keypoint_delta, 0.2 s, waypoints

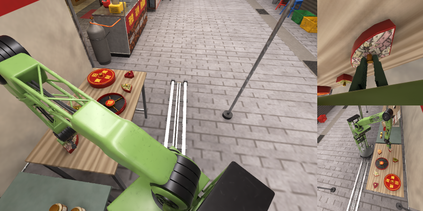R -625 942 505, -39 88 25, -54 0 -84, 17. Base. Camera 1782, 0 75 66, 100 0 0

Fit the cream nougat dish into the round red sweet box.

R509484513494501485512501514 B500500500
